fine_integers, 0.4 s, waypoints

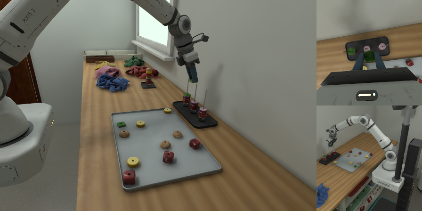R 746 118 187, 37 -4 -93, -8 -100 1, 32. Base. Camera 334 -575 412, 31 85 -42, 94 -33 4
74643,11761,18666,30562,-1134,5890,3196,0,0,0

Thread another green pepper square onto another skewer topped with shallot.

77214,12807,18540,30750,457,6057,2908,44,1,0
